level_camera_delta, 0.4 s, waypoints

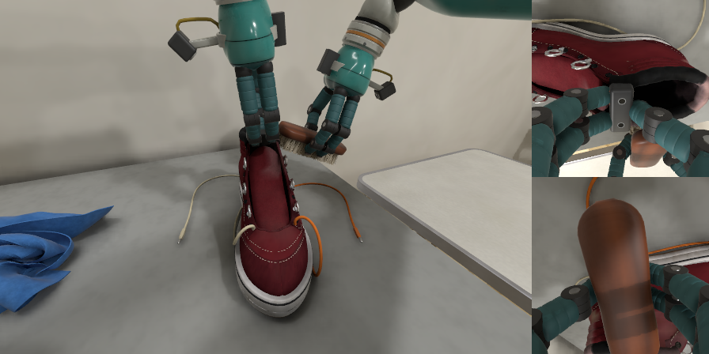R 80 149 378, -38 93 -5, 14 1 -99, 27, tips 0 -21 144, 12 22 146, -12 25 147. L -7 108 318, 12 98 15, -15 -13 98, 12, tips 0 15 144, 12 -14 146, -12 -13 145. Base. Head -12 30. Camera 1061, 0 50 86, 100 0 0

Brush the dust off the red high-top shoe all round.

R505500458500501500485t500530485i500473488m500472490 L502501499501499501488t500468481i500523491m500524487
